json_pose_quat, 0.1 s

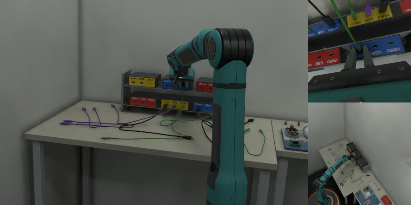R 787 250 172, 75 -2 -66, 2 100 -1, 19. Camera -1082 0 565, 95 20 -25, 21 -98 4
{"arm": {"position": [0.787, 0.250, 0.172], "rotation": [0.412, 0.008, 0.911, -0.008], "gripper": 0.019}}

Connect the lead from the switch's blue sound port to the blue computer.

{"arm": {"position": [0.782, 0.250, 0.175], "rotation": [0.415, 0.007, 0.910, -0.008], "gripper": 0.024}}
